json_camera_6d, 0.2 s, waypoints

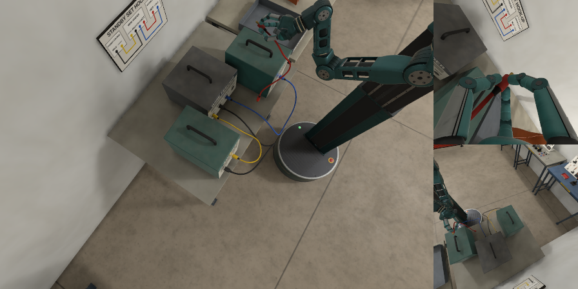R 204 -528 962, -75 -38 55, 30 -92 -23, 16, tips 0 -17 151, 11 6 150, -16 9 151. Base. Camera 2102, -3 -29 -96
{"arm": {"position": [0.204, -0.528, 0.962], "rotation": [-0.593, 0.011, -0.805, 0.301, -0.924, -0.234], "gripper": 0.016, "thumb": [0.000, -0.017, 0.151], "index": [0.011, 0.006, 0.150], "middle": [-0.016, 0.009, 0.151]}, "base": [0.000, 0.000, 0.000]}

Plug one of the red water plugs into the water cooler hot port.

{"arm": {"position": [0.204, -0.520, 0.987], "rotation": [-0.594, 0.010, -0.804, 0.300, -0.925, -0.233], "gripper": 0.001, "thumb": [-0.001, -0.005, 0.145], "index": [0.012, 0.001, 0.149], "middle": [-0.003, -0.005, 0.142]}, "base": [0.000, 0.000, 0.000]}
